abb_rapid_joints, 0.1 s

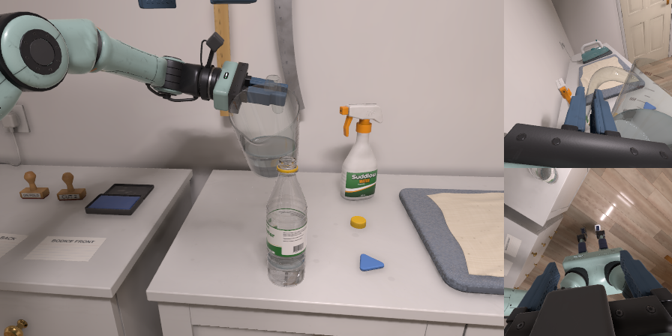R joints -64 21 -26 59 -10 111 36, 298 -5 428, 0 0 -100, 0 -100 0, 94. L joints 12 41 -20 59 84 70 41, 636 275 265, 68 -72 -16, -68 -54 -50, 13. Torso joints 340. Camera 162 -247 411, 56 73 -39, 79 -62 -2
T_ROB_R: MoveAbsJ [-64.3,21.2,-25.8,58.8,-9.6,111.4,35.8], vmax, fine, tool0;
T_ROB_R: g_MoveTo 94.0;
T_ROB_L: MoveAbsJ [12.2,41.2,-19.6,58.6,83.8,70.0,40.9], vmax, fine, tool0;
T_ROB_L: g_MoveTo 13.0;
Set_torso [340.1];

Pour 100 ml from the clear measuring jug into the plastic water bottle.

T_ROB_R: MoveAbsJ [-64.3,21.1,-25.8,58.9,-9.6,111.4,35.8], vmax, fine, tool0;
T_ROB_L: MoveAbsJ [9.2,44.7,-18.5,48.1,81.4,70.6,40.6], vmax, fine, tool0;
T_ROB_L: g_MoveTo 0.0;
